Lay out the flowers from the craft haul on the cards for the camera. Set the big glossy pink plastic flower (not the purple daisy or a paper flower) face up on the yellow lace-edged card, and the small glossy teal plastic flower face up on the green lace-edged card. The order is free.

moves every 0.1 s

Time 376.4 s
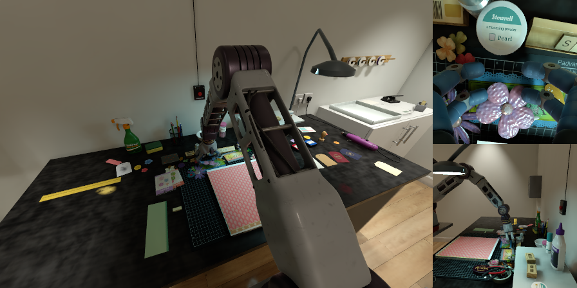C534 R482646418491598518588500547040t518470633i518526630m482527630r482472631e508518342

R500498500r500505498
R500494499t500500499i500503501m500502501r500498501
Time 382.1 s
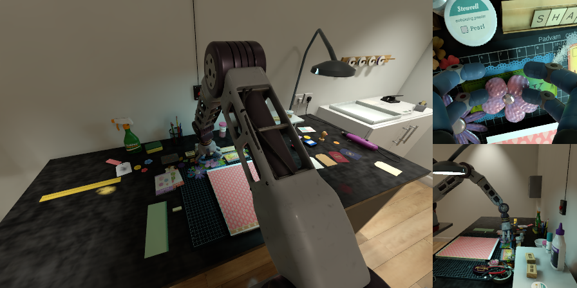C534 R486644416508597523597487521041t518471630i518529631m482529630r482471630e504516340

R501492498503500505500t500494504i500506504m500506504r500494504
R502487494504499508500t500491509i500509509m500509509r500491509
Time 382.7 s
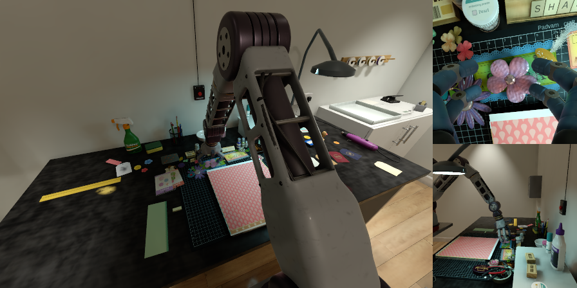C534 R487638410489594532598504522063t518461641i518540641m482540641r482460641e511506333

R503499487503500508500t500499500
R503500490503499506500
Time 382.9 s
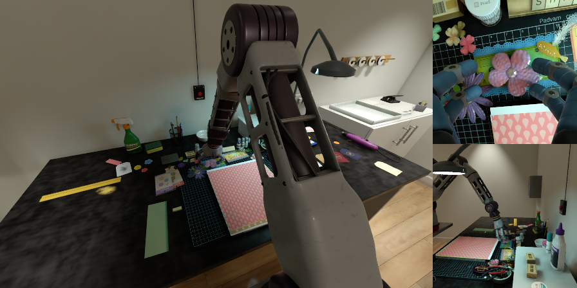C534 R487637407484593534597509522064t518460641i518540641m482540641r482460641e513504332

R503503492
R501506495501500501500
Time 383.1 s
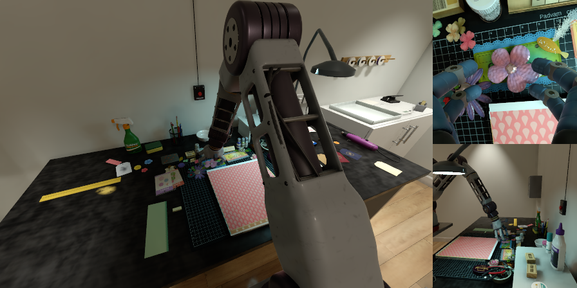C534 R488638406483592535597510523064t518460641i518540641m482540641r482460641e514503331

R500507498
R498505500
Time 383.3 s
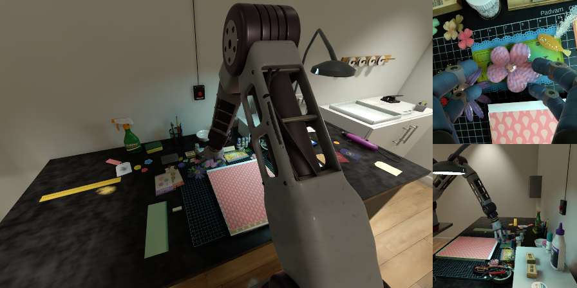C534 R488640405482592535597510522064t518460641i518540641m482540641r482460641e514503332

R496503502
R495502503
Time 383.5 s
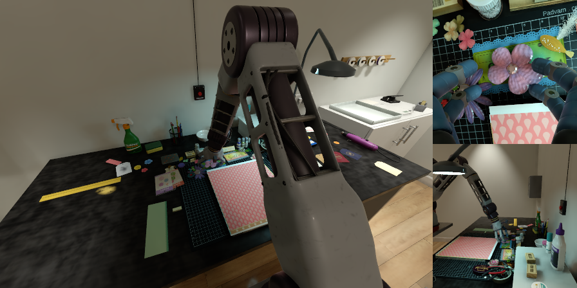C534 R487640406482592535597510522064t518460641i518540641m482540641r482460641e513504332

R495501503
R494501503
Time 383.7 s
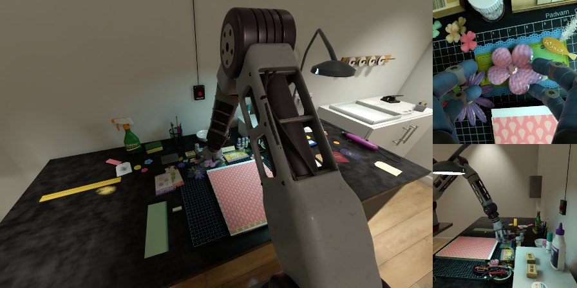C534 R486640406482592535597510522064t518460641i518540641m482540641r482460641e513505332

R494502504
R494502504
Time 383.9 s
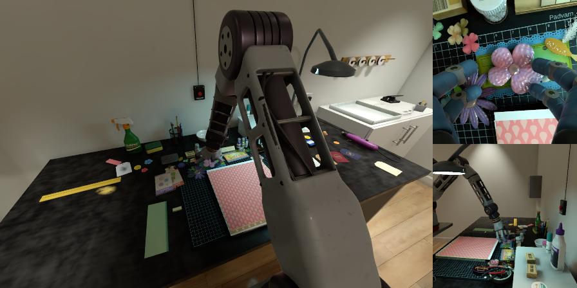C534 R484641407482592535597510522064t518460641i518540641m482540641r482460641e512505333

R496500503
R498497501
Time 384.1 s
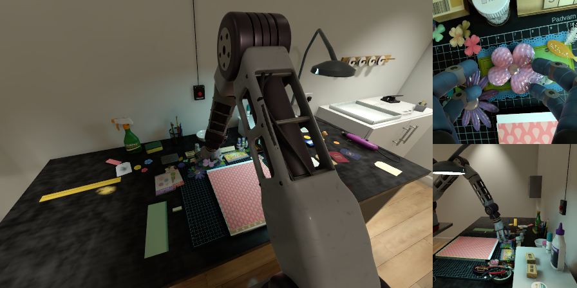C534 R484641408482592535597510522064t518460641i518540641m482540641r482460641e511506333

R500492501
R500487502499500500500
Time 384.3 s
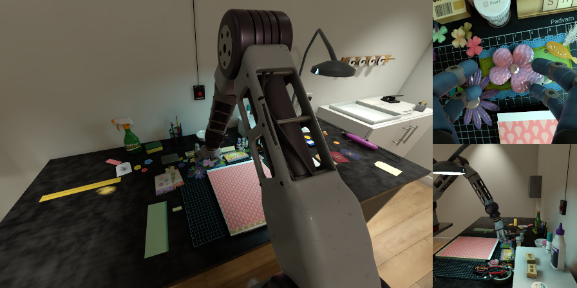C534 R484639408482592535597510522064t518460641i518540641m482540641r482460641e511505333

R500488507496499498500
R499494512494498494500
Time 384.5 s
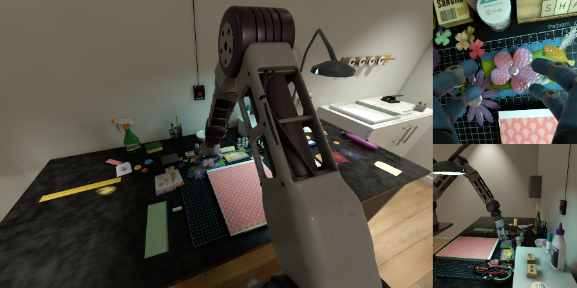C534 R484636410484593532597509523064t518460641i518540641m482540641r482460641e512504332

R499499517492497492500
R499499518492497492500
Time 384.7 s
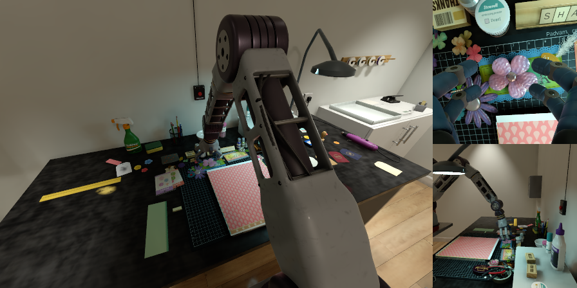C534 R484636413489596526597505525064t518460641i518540641m482540641r482460641e511507334

R499499516493498493500
R499499511496498495500
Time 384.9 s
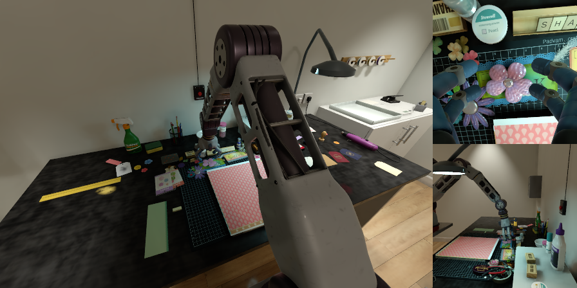C534 R483636416493597521597501526064t518460641i518540641m482540641r482460641e510510336

R500500505498499497500
R500500501
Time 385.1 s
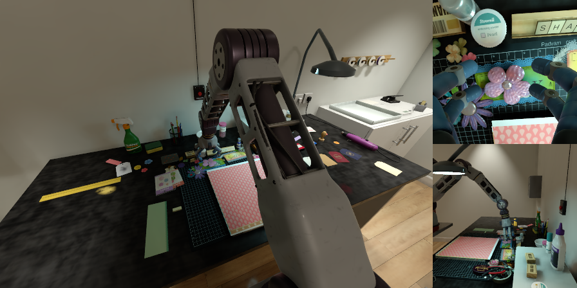C534 R484636417495598520596500526064t518460641i518540641m482540641r482460641e509511337

hold
hold
R499504503500499501500
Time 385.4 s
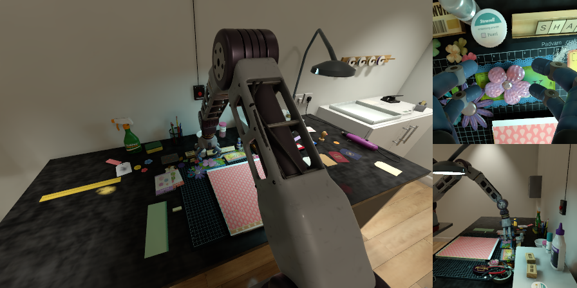C534 R484636417495598520596500526064t518460641i518540641m482540641r482460641e509511337

R499508505500498501500
R500513505500498500500
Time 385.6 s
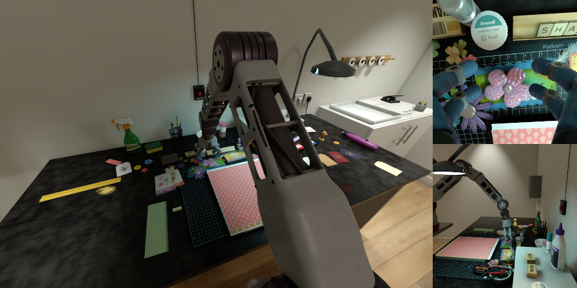C534 R483638418494598520596500528064t518460641i518540641m482540641r482460641e509513338

R499514503500498500500
R499514502
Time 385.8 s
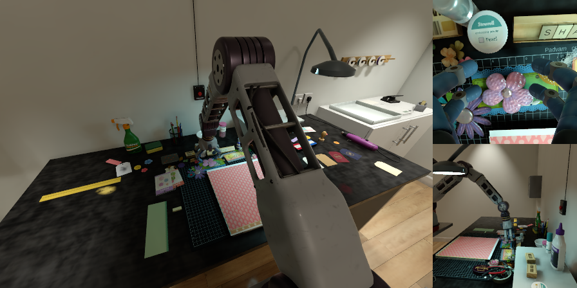C534 R483641419494598520596500529064t518460641i518540641m482540641r482460641e508515340

R500511501t500502498i500498498m500498498r500502498
R500508501t500503499i500498500m500497500r500503500
